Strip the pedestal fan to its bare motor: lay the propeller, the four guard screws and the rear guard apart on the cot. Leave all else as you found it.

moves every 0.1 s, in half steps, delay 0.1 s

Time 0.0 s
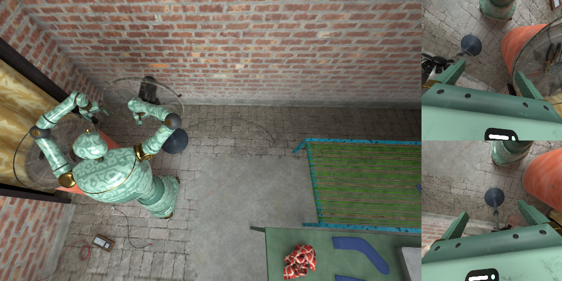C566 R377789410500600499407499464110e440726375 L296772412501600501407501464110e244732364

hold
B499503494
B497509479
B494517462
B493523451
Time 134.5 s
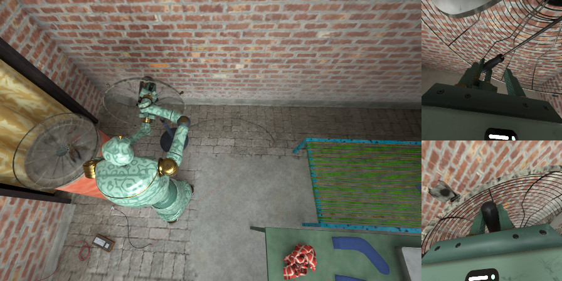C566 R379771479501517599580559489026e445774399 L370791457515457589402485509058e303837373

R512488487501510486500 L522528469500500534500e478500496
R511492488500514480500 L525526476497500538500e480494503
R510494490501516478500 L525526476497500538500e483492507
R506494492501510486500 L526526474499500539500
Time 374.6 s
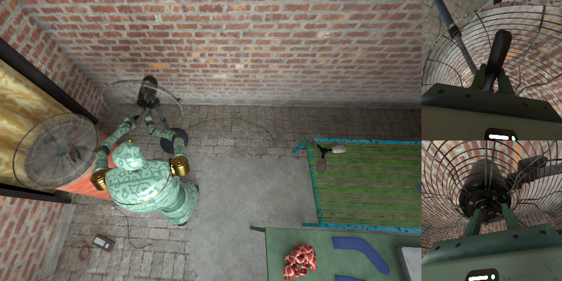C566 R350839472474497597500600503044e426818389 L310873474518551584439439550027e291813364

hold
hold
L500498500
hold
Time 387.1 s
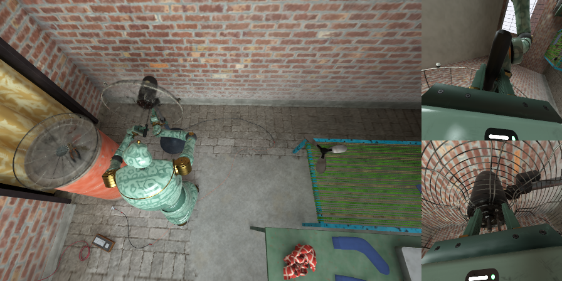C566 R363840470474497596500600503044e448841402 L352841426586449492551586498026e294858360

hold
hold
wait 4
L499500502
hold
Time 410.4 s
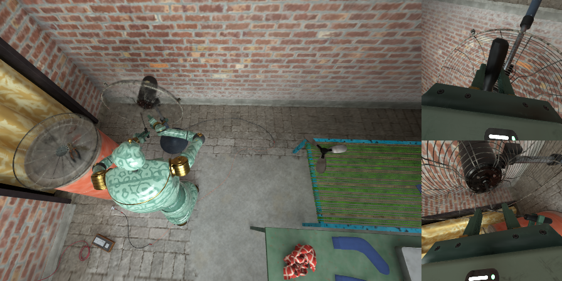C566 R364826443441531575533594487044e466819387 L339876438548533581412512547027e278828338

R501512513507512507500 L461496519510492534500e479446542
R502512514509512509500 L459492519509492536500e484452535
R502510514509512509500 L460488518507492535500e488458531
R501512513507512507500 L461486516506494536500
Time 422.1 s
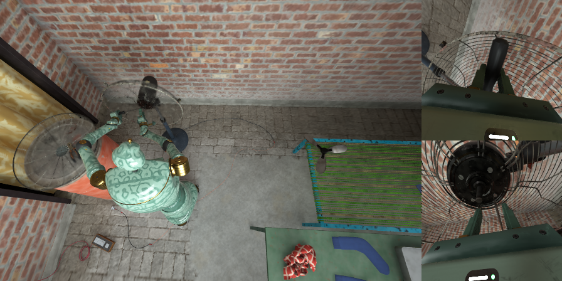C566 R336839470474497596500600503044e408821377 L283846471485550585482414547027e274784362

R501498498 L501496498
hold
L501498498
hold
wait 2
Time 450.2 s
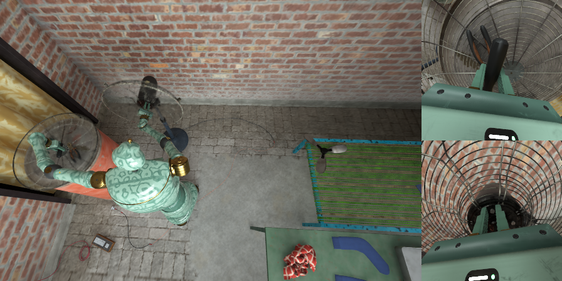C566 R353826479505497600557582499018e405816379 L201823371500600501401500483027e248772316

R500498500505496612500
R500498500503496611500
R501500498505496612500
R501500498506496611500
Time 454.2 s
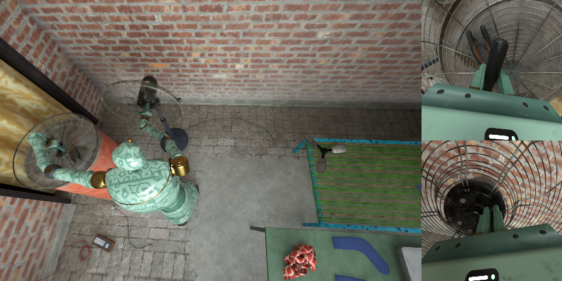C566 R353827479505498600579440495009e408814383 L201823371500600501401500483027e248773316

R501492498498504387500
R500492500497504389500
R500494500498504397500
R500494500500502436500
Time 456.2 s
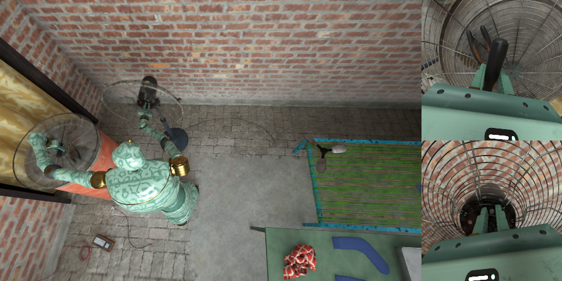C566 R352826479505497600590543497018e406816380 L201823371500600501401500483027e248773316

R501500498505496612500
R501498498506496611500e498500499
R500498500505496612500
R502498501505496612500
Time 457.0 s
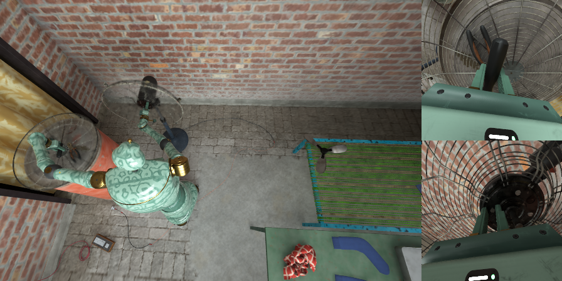C566 R353826479505497600439579505018e404818377 L201823371500600501401500483027e248773316

R500500500504496610500
R501500498505496612500
R501498498505496612500
R501498498504496610500
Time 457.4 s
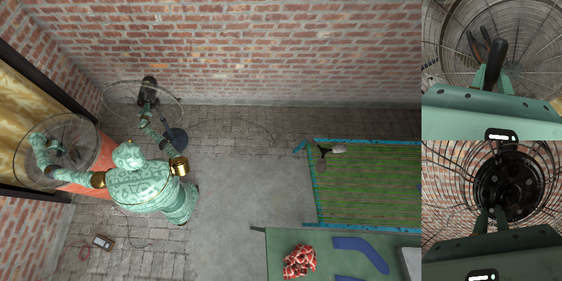C566 R352826479505497600400508506018e403819376 L201823371500600501401500483027e248773316

R501500498504496604500
R500498500503496567500
hold
R503498500500500503500
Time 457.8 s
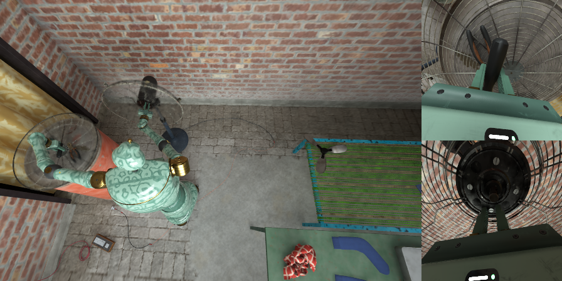C566 R352826479505497600413450503018e403819376 L201823371500600501401500483027e248773316

R501500498
hold
hold
R501498498499502454482
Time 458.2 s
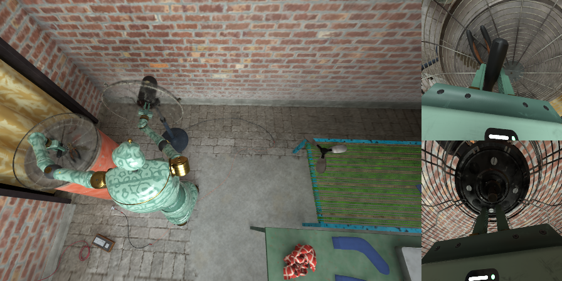C566 R352826479505497600413450503018e403819375 L201823371500600501401500483027e248773316

R501498498497504406500
R503498500497504389500
R500498500497504389500
R503498500496504390500
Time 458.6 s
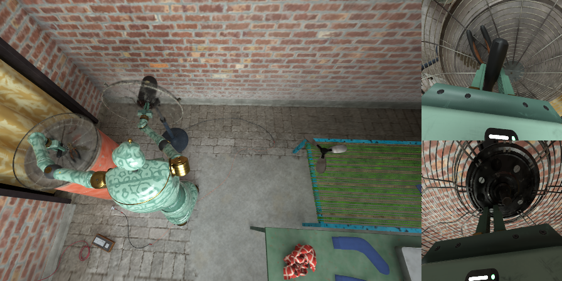C566 R352826479505497600401513505009e403819376 L201823371500600501401500483027e248773316

R503498500495506388500
R503498500495506388500
R503498500497506389500e507492510
R503496500497504389500
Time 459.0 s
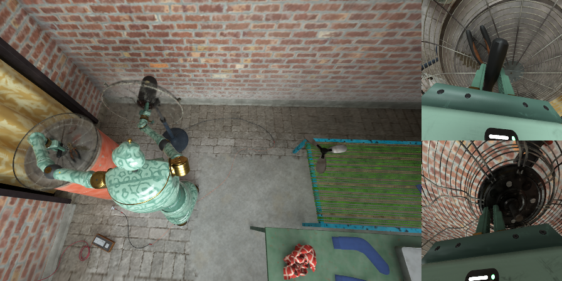C566 R352827479505497600443582505009e404818378 L201823371500600501401500483027e248773316

R503496500497504389500
R506496499497506389500
R506496499497506389500
R506494499497506389500
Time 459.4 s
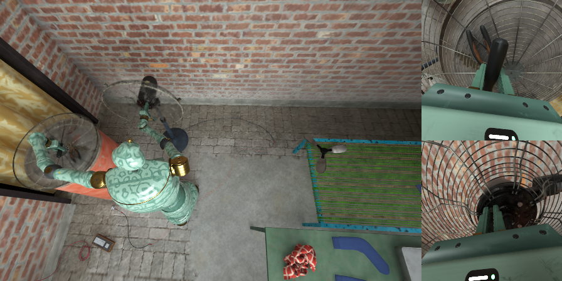C566 R352827479505497600513599502009e405818379 L201823371500600501401500483027e248773316

R506494499497506389500
R506494499498504387500
R504494501497504389500
R503492500498506390500
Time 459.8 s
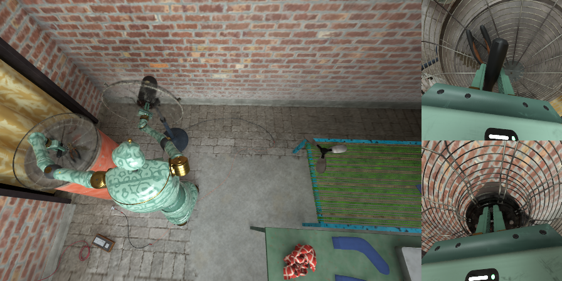C566 R352827479504498600588547497009e407817381 L201823371500600501401500483027e248773316

R503492500498506390500
R503492500498504387500
R503492500497504389500e508486513
R503492500497504389500
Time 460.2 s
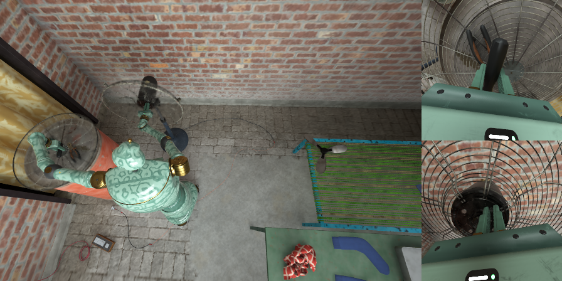C566 R352827479505498600597477495009e407816382 L201823371500600501401500483027e248773316

R503492500498504390500
R503492500498504390500
R503492500498504387500
R502494501498504387500
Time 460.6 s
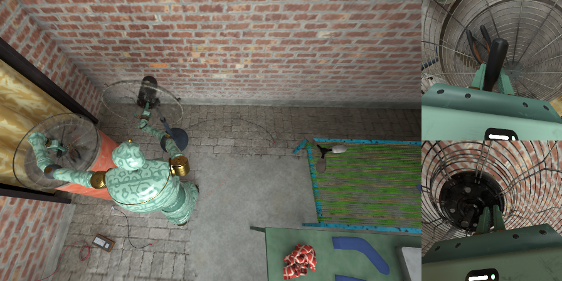C566 R352827479505498600548412496009e408813384 L201823371500600501401500483027e248773316

R501494498498504397500
R501494496499502437500
R501494491500500476500
hold
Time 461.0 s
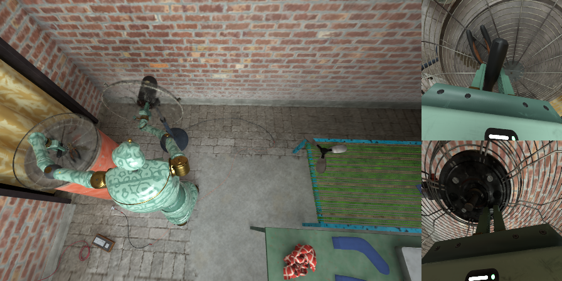C566 R352827479505498600479402499009e410812385 L201823371500600501401500483027e248773316

R500494490502502501500
hold
hold
R500496490505498548510
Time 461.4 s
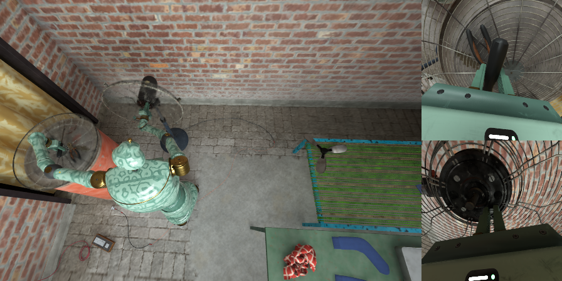C566 R352827479505498600478402499009e409812385 L201823371500600501401500483027e248773316

R501496491506496594509
R501496491505496612500
R501500498504496614500
R499500502505496612500
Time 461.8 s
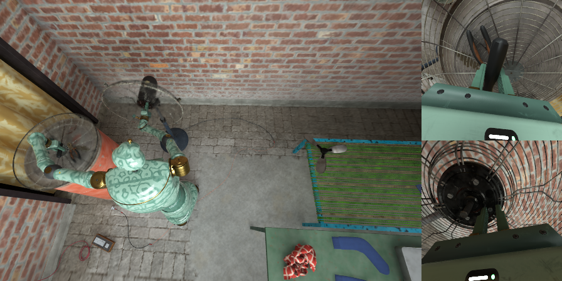C566 R353826478505497600542410495018e409814383 L201823371500600501401500483027e248773316

R502502501506496611500
R501500498506496611500
R501498498505496612500
R500498500505496612500
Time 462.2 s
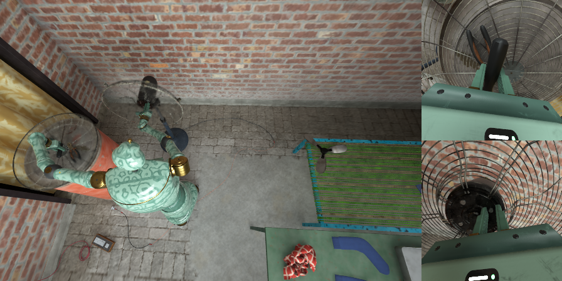C566 R352826478505497600592461494018e408816382 L201823371500600501401500483027e248773316

R500500500506496611500
R501500498506496611500
R501498498505494612500
R500498500504494610500
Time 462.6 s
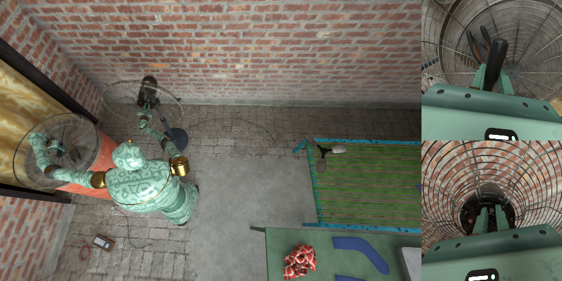C566 R352826478506497600590543496018e406817380 L201823371500600501401500483027e248773316

R502500501504496610500
R502498501505496612500
R500498500505496612500
R501498498503496611500
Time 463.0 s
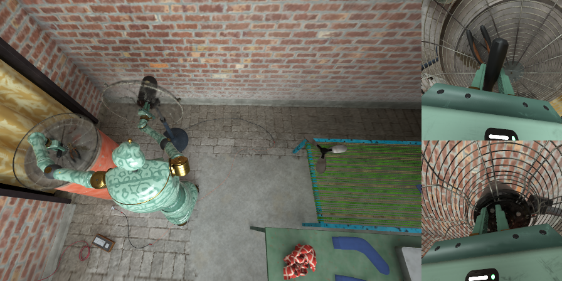C566 R353826479505497600519598502018e405818378 L201823371500600501401500483027e248773316

R501500498503496611500
R500500500505496612500
R500498500506496611500
R500498500506496611500
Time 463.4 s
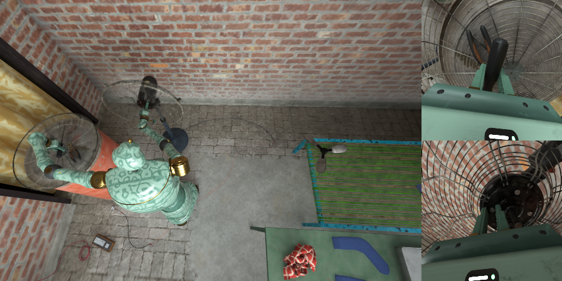C566 R352826479505497600448585505018e404819377 L201823371500600501401500483027e248773316

R500498500505496612500
R503500500505494612500
R503500500503494611500
R502498501503496611500
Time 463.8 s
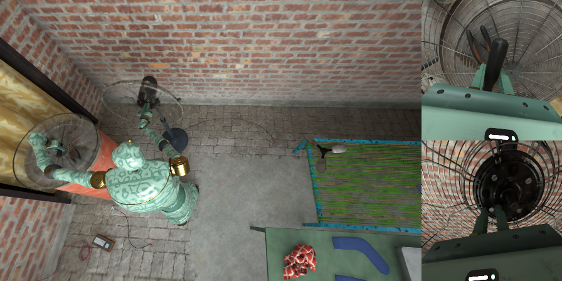C566 R352826479505497600402518506018e403819376 L201823371500600501401500483027e248773316

R500498500505496602500
R498498499505498565500
hold
hold
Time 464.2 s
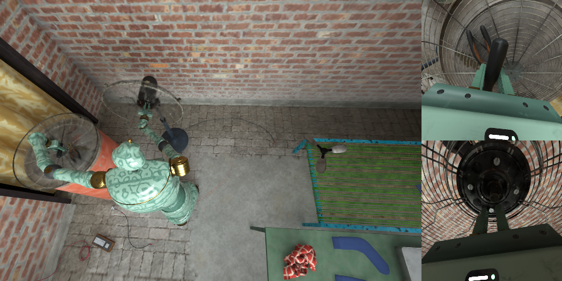C566 R352826479505497600413450503018e402819375 L201823371500600501401500483027e248773316

R503500500500500500500
hold
R503498500499500492482
R501498498497502453500
R501498498496502413500e509498509
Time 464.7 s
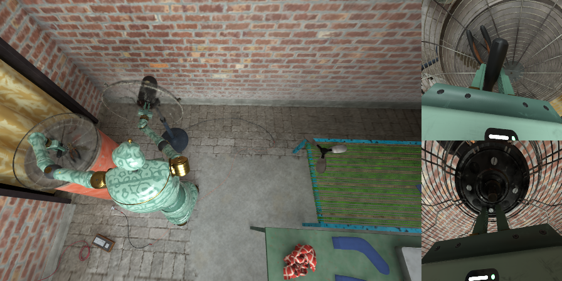C566 R353826479505497600412452503010e402819375 L201823371500600501401500483027e248773316

R501498498497504392500
R501498498497504389500
R501498498497504389500
R503498500495504388500
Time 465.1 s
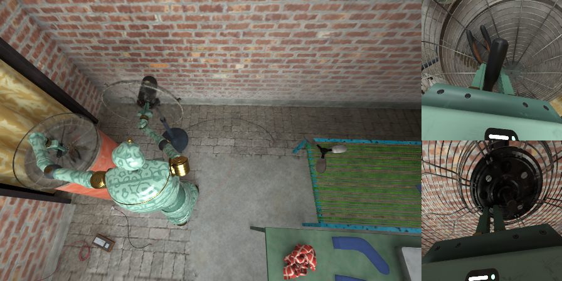C566 R352826479505497600406533505009e404819376 L201823371500600501401500483027e248772316

R503498500497506389500
R504498498497506389500
R504498498497506389500
R504496498497506389500
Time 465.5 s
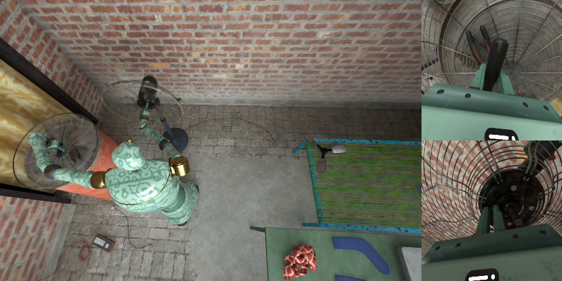C566 R352827479505497600462592504009e404818377 L201823371500600501401500483027e248772316

R506496499497506389500
R506496499497506389500
R506494499497506389500e511496513
R506494499497506389500
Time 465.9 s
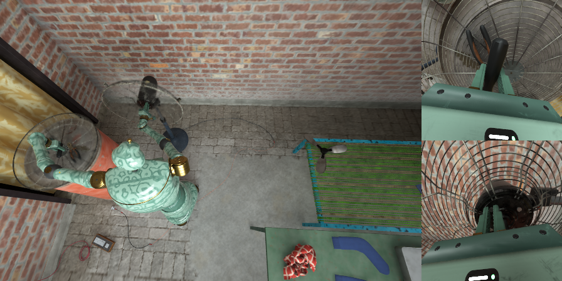C566 R352827479505498600543590500009e405817379 L201823371500600501401500483027e248773316

R506492499498504387500
R506492499497504389500
R504492498498506390500
R504492498498506390500
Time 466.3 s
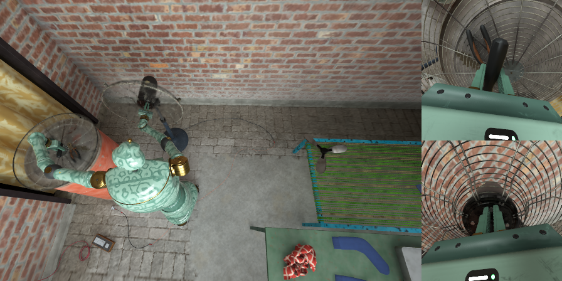C566 R352827479505498600596529496009e407816381 L201823371500600501401500483027e248773316

R504492498498504387500
R503492500497504389500
R503492500498504390500
R501492498500504388500
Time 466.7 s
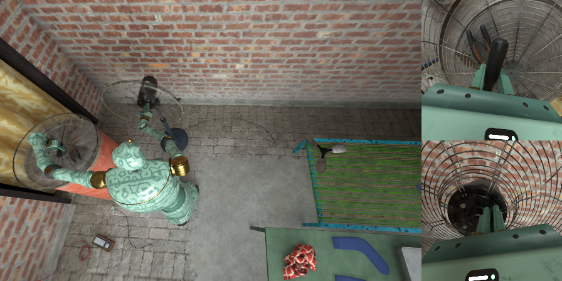C566 R352827479505498600590457494009e407815382 L201823371500600501401500483027e248773316

R501492498498504387500
R501492498497504389500
R501492498497504389500
R501494498498504397500
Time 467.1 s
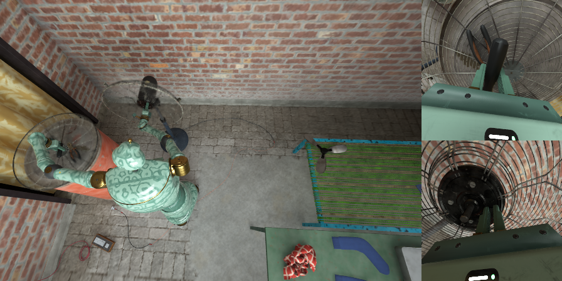C566 R353827479505498600518402497009e409813384 L201823371500600501401500483027e248773316

R499494494500502436500e504488508
R500494490
hold
R500496490502500501500
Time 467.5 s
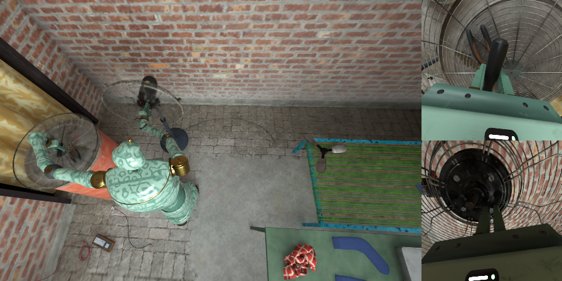C566 R353827479505497600479402498009e410812385 L201823371500600501401500483027e248773316

hold
hold
R500496490502498548510
R500496490503496594509
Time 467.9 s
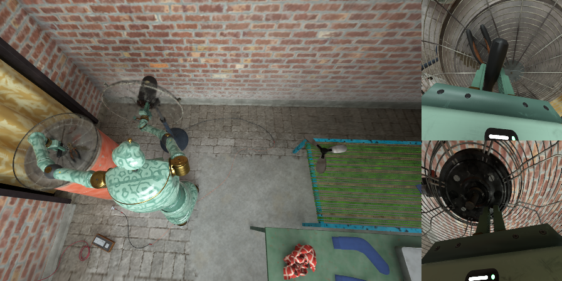C566 R353827479505497600482402498009e410812385 L201823371500600501401500483027e248773316

R499498492505496612500
R501502498505496612500
R502502501505496612500
R502500501505496612500
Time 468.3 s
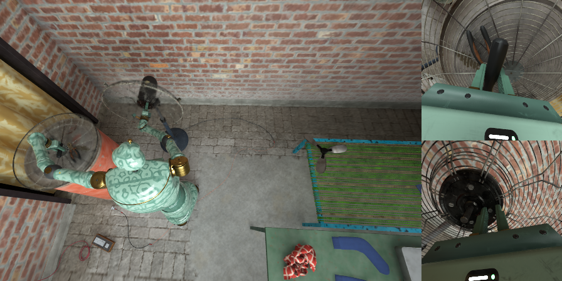C566 R352826478505497600552414495018e409815383 L201823371500600501401500483027e248773316

R501498498506496611500
R501498498506496611500
R500498500504496610500
R500500500503496611500
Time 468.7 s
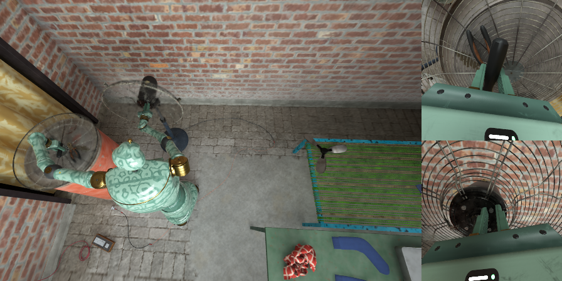C566 R352826478505497600599491494018e407817381 L201823371500600501401500483027e248773316

R501500498505496612500
R501498498505496612500
R502500501505496612500
R502500501506496611500
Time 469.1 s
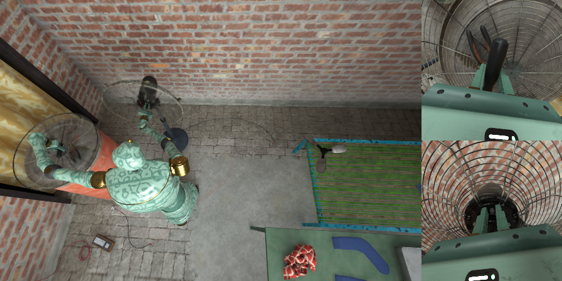C566 R352826478506497600573569498018e406818379 L201823371500600501401500483027e248773316

R500498500506496611500
R500498500506494611500
R501498498505494612500
R501500498503496611500
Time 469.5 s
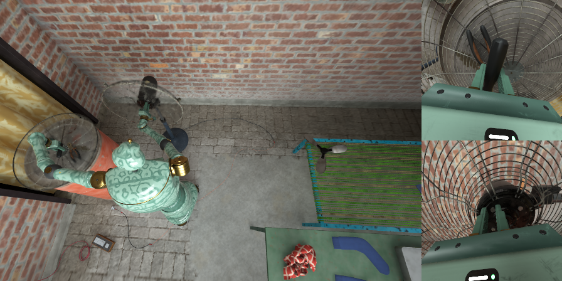C566 R352826478505497600508600503018e405819378 L201823371500600501401500483027e248773316

R500498500503496611500
R500498500504496610500
R500500500506496611500
R503500500505496612500
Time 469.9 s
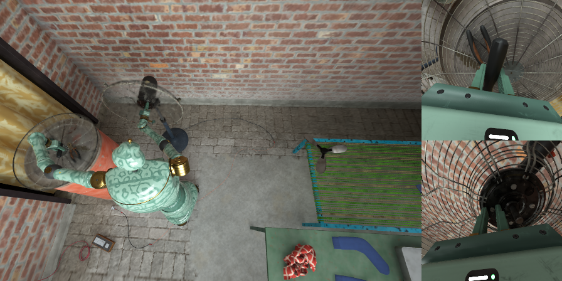C566 R352826479505497600425566506018e403819376 L201823371500600501401500483027e248773316

R502498501505494612500
R500498500505494612500
R500498500503496611500
R500498500504496604500
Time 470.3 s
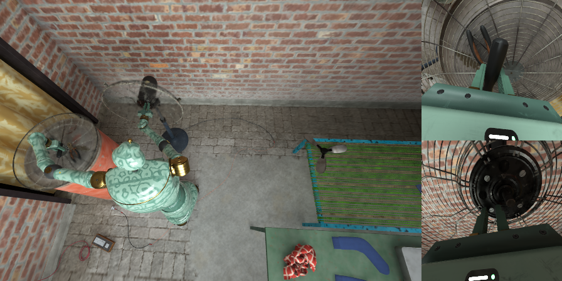C566 R352826479505497600401487505018e402820375 L201823371500600501401500483027e248773316

R501498498502498566500
R503500500501500523500
hold
hold
